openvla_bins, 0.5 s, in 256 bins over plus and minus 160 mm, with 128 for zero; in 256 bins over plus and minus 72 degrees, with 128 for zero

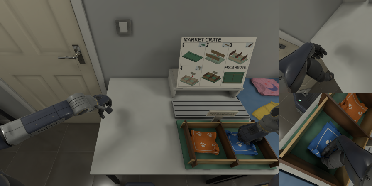R 576 255 689, 49 57 66, -87 32 37, 3, tips 15 37 123, 20 54 125, 4 57 124, -13 58 122, -29 61 110. L -179 94 709, 0 64 76, -26 74 -62, 62, tips 15 -8 124, 21 -86 126, 3 -86 125, -12 -85 121, -28 -88 109. Base. Head 0 50. Camera 728, 0 -64 -77

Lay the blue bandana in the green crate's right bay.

127 128 128 128 128 128 78 128 126 128 129 136 127 127 133 129 128 131 127 128 128 128 128 128 128 128 128 128 166 128 128 128 128 128 128 128 128 128 128 128 128 128 128 128 128 128 128 128 128
